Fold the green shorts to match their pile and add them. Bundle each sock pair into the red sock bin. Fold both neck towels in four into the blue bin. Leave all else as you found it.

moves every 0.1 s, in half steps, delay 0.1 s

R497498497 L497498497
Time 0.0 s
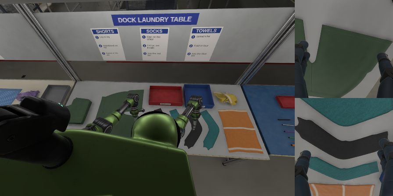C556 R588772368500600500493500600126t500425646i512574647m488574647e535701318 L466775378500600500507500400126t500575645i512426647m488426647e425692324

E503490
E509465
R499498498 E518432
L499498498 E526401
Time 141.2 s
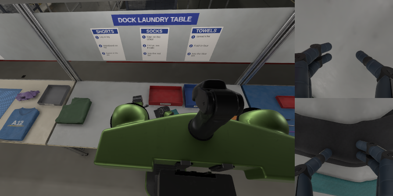C556 R525806365500600500522500598046t500468646i512531647m488531646e577725316 L471790405485591538533541415046t500532645i512469646m488469647e483728313

R502506498
R500506500
R500508498
R500508498
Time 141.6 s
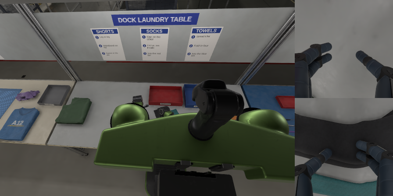C556 R525807365500600500522500598046t500468646i512531647m488531646e576724316 L471790405485591538533541415046t500532645i512469646m488469647e483728313

R502506498
R502506500
R502506498
R502506498
hold
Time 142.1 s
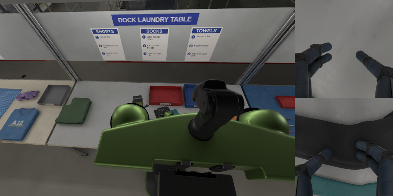C556 R525808365500600500522500598046t500468646i512531647m488531647e576724316 L471790405485591538533541415046t500532645i512469646m488469647e483728313

hold
Rm500500501
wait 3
Rt500505500i500495500m500495500
R502504498
Rt500505500i500495500m500495500
Rt500506500i500495500m500495500
Ri500495500m500495500
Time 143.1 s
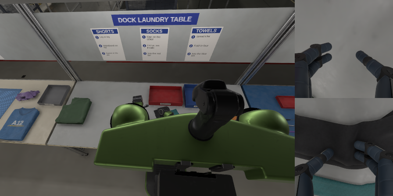C556 R525808366500600500522500598037t500472646i512527647m488527647e576724316 L471790405485591538533541415046t500532645i512469646m488469647e483728313

Rt500505500i500495500m500495500
R502506496t500505500i500495500m500495500
Rt500505500i500495500m500495500
Rt500505500i500495500m500495500
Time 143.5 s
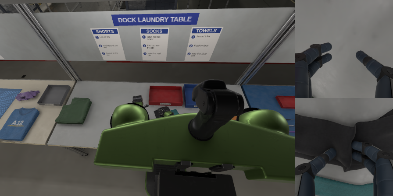C556 R525808366500600500522500598026t500478646i512521646m488521646e576724316 L471790405485591538533541415046t500532645i512469646m488469647e483728313

R502504498t500505500i500496500m500496500
Rt500505500i500496500m500496500
Rt500505500i500496500m500496500
R502506498t500505500i500496500m500496500
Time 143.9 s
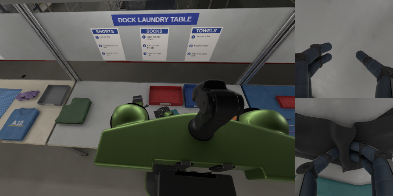C556 R525808366500600500522500598015t500484645i512517646m488516646e576724317 L471790405485591538533541415046t500532645i512469646m488469647e483728313

Rt500505500i500496500m500496500
Rt500505500i500496500m500496500
Rt500505500i500496500m500496500
Rt500505500i500496500m500496500
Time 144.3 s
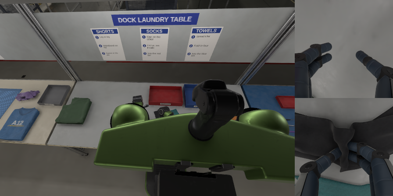C556 R525808366500600500522500598006t500489645i512513646m488512646e576724317 L471790405485591538533541415046t500532645i512469646m488469647e483728313

R504504498t500499500i500496500m500496500
Rt500499500i500495500m500495500
Ri500494500m500495500
Ri500494500m500494500
R502506494i500494500m500494500
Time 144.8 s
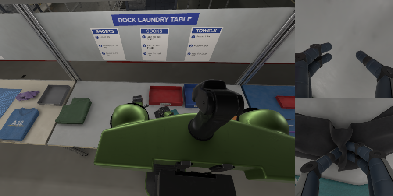C556 R525808366500600500522500598004t500488646i512509647m488510647e576724317 L471790405485591538533541415046t500532645i512469646m488469647e483728313

Ri500493499m500493499
Rt500503499i500497499m500497499
R504506494t500513494i500490495m500490495
Rt500522489i500483492m500484492
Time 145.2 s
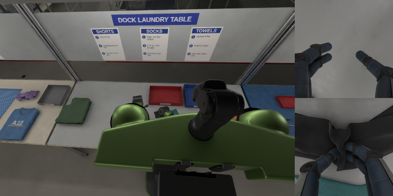C556 R525808366500600500522500598003t500487646i512507647m488507647e576724317 L471790405485591538533541415046t500532645i512469646m488469647e483728313

R504504496t500528485i500479489m500479489
Rt500527485
R502506496
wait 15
R502480502506500500500
R502462506512498499500
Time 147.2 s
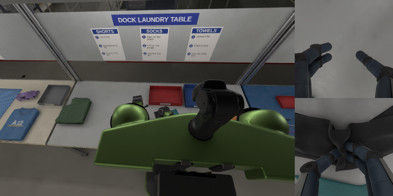C556 R525807366500600500522500598001t500488645i512507647m488507647e576724316 L471790405485591538533541415046t500532645i512469646m488469647e483728313

R503446514516498497500
R501438518518498497500
R500436528522500497500
R498436536524500494500
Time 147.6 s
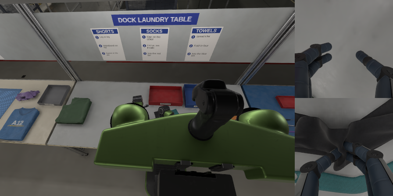C556 R525798369502599510521490597001t500488645i512507647m488507647e579726312 L471790405485591538533541415046t500532645i512469646m488469647e483728313

R497436546526500494500
R496436556528500494500
R496438566530500494500
R497440572530500494500
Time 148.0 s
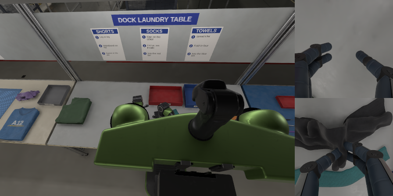C556 R524788378505597525520475595001t500489645i512507647m488507647e578726313 L471790405485591538533541415046t500532645i512469646m488469647e483728313

R495446574530500494500
R495450574526500494500
R495456572524500494500
R497460572520500495500
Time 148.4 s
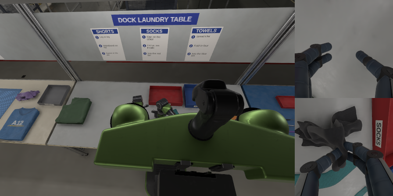C556 R523780391508592539519460590001t500489645i512507647m488507647e575724316 L471790405485591538533541415046t500532645i512469646m488469647e483728313

R495464572518500497500
R495468572516500497500
R495470572514500497500
R495474574512500497500
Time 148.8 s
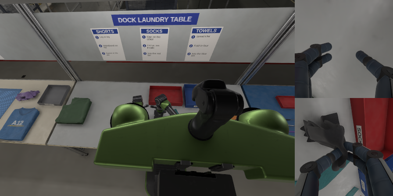C556 R522774403510588547518452586001t500489645i512507647m488507647e571721323 L471790405485591538533541415046t500532645i512469646m488469647e483728313

R495478574510500497500
R497482572510500499500
R497486550
R500492528
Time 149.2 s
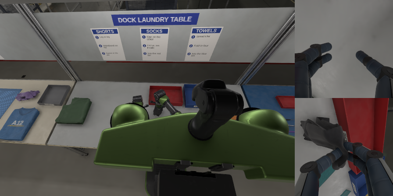C556 R521771415511585551517447583001t500489645i512507647m488507647e568717330 L471790405485591538533541415046t500532645i512469646m488469647e483728313

hold
hold
hold
hold
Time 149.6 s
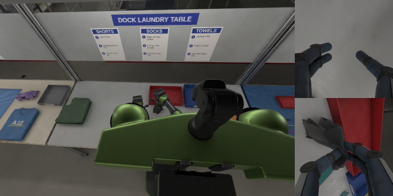C556 R521771417511585552517447583001t500489645i512507647m488507647e567716331 L471790405485591538533541415046t500532645i512469646m488469647e483728313

hold
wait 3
R504502474
R505506454500502500500
R506512435502502498500
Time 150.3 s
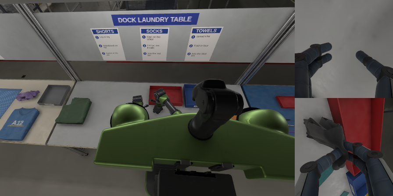C556 R521772414511585552518447583001t500489645i512507647m488507647e568718328 L471790405485591538533541415046t500532645i512469646m488469647e483728313

R504514430
R503516428
R504518430502500500500
R504522430504500500500
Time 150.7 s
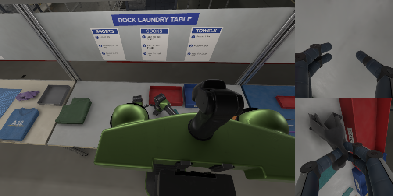C556 R522774403512584553518446582001t500489645i512507647m488507647e572722320 L471790405485591538533541415046t500532645i512469646m488469647e483728313

R506524432
R504526432506500500500
R506526433506500500500
R504528434508500497500
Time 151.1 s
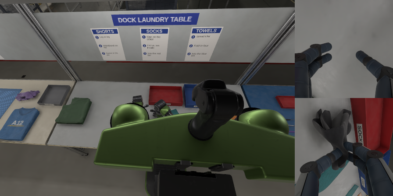C556 R522778393512583555518444581001t500489645i512507647m488507647e575725313 L471790405485591538533541415046t500532645i512469646m488469647e483728313

R506530433506500498500
R504532436508500499500
R504536436506500500500
R504538438508500499500
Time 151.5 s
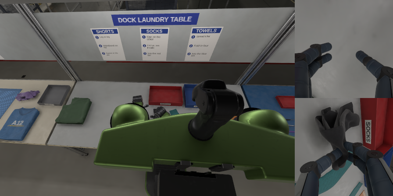C556 R523784382513580558517440578001t500489645i512507647m488507647e581728304 L471790405485591538533541415046t500532645i512469646m488469647e483728313

R504538438508500497500
R506540439
R506540439506500500500
R504542442506498500500
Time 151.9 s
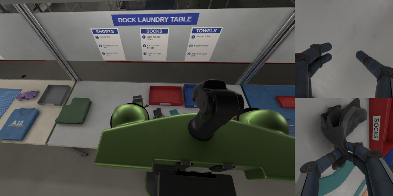C556 R523789373514578561516437576001t500489645i512507647m488507647e585729299 L471790405485591538533541415046t500532645i512469646m488469647e483728313

R504542442506498500500
R504542442506500500500
R502542442504500500500
R502544442504500500500
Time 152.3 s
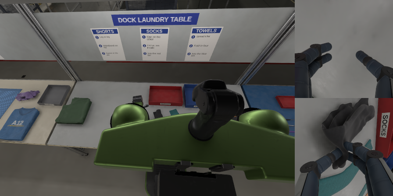C556 R524797363514575564516434574001t500489645i512507647m488507647e590729294 L471790405485591538533541415046t500532645i512469646m488469647e483728313

R503542446
R504530462502500500500t500525487
R503516478
hold
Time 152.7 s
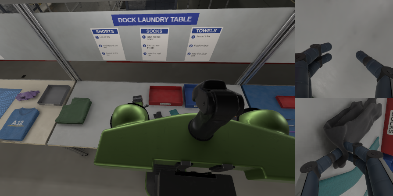C556 R524803356515574565516433573001t500489645i512507647m488507647e592729293 L471790405485591538533541415046t500532645i512469646m488469647e483728313

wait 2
Rt500524487m500479489
Rt500515492i500488493m500488493
Rt500497499i500506498m500505498
Rt500485501i500518499m500517499
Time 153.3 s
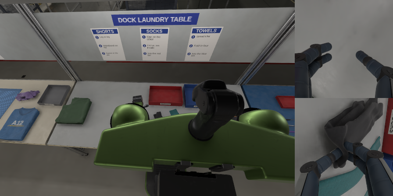C556 R524803356515575565516433573002t500489644i512509647m488509647e592729293 L471790405485591538533541415046t500532645i512469646m488469647e483728313

Rt500482502i500519500m500519500
Rt500484501i500516500m500516500
Rt500494500i500507500m500507500
Ri500501500
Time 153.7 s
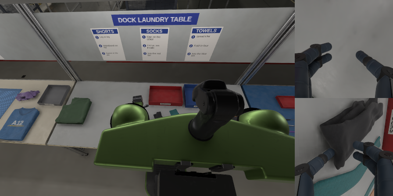C556 R524803356515575565516433573037t500472645i512526646m488527646e592729293 L471790405485591538533541415046t500532645i512469646m488469647e483728313

hold
Rt500501500
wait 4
R502500496
R501498482
R502496466
R501490456
R505486452
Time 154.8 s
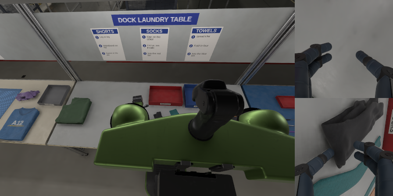C556 R524803353515575565516433573037t500472645i512526646m488527646e594729292 L471790405485591538533541415046t500532645i512469646m488469647e483728313

R513478453
R523472454498504502500
R537460458494510502500
R550452463490516503500
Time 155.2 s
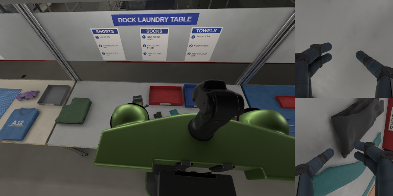C556 R526799346515575565517434573037t500472645i512526646m488527646e600729289 L471790405485591538533541415046t500532645i512469646m488469647e483728313

R560454472488520503500
R563460482486522505500
R565468490486524505500
R568474494484524505500
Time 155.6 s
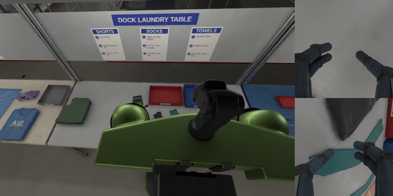C556 R535792341519580557526440575037t500472645i512526646m488527646e607728285 L471790405485591538533541415046t500532645i512469646m488469647e483728313

R570478498484526505500
R570478500484528507500
R574480501484530507500
R576482505485532509500
